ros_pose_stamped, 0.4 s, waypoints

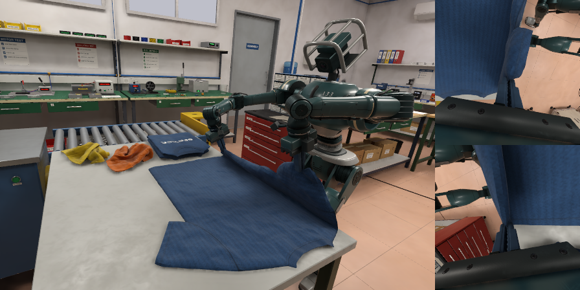R 488 -215 857, -41 -2 -91, 91 0 -41, 3. L 508 285 968, -28 0 -96, -96 0 28, 3. Base. Camera 1115 756 1274, -49 -81 -33, -86 50 6
right_pose: {position: {x: 0.4885, y: -0.2152, z: 0.8573}, orientation: {x: -0.690, y: -0.693, z: 0.154, w: 0.144}}
right_gripper: {position: 0.0033}
left_pose: {position: {x: 0.5079, y: 0.2850, z: 0.9679}, orientation: {x: 0.700, y: -0.701, z: -0.099, w: 0.099}}
left_gripper: {position: 0.0033}
base: {forward: 0.0000, left: 0.0000, turn_left: 0.000}

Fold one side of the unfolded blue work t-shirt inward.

right_pose: {position: {x: 0.5021, y: -0.2157, z: 0.8537}, orientation: {x: -0.682, y: -0.685, z: 0.186, w: 0.176}}
right_gripper: {position: 0.0000}
left_pose: {position: {x: 0.5512, y: 0.2849, z: 0.9522}, orientation: {x: 0.697, y: -0.697, z: -0.121, w: 0.117}}
left_gripper: {position: 0.0004}
base: {forward: -0.0002, left: -0.0001, turn_left: 0.000}
